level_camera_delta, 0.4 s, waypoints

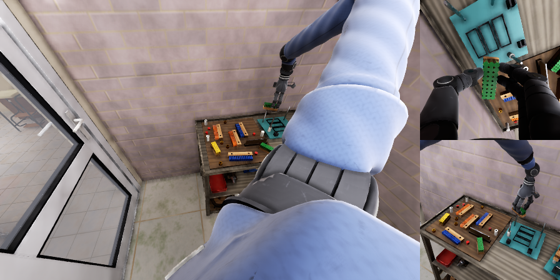R 470 535 909, 0 100 -1, -30 -1 -95, 27, tips 0 -24 176, 15 26 178, -15 25 178. Base. Head -46 44. Camera 735, 0 70 71, 100 0 0

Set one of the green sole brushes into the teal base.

R564541532501455500485t500510497i500492497m500492497 B500500500
